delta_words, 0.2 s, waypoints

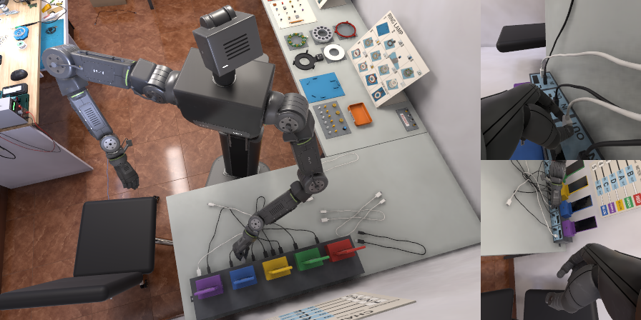R -453 1064 330, -27 90 -33, 77 -1 -64, 15, tips 13 20 105, 13 59 105, 6 37 62, -8 34 55, -18 33 50. L -1 1280 59, 19 69 -70, 97 -3 23, 3, tips 15 -29 103, 13 -51 105, 6 -38 52, -9 -36 47, -19 -35 43. Base. Camera 2103, -1 93 38, 100 1 0

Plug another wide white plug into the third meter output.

R right 0 tipaway 0t500500500i500500500m500500499r500500500l500500499 L right 5 near 9 cw 1 tipright 1 close 3t502467481i508535479m500500500r500500500l500500500 B500500500
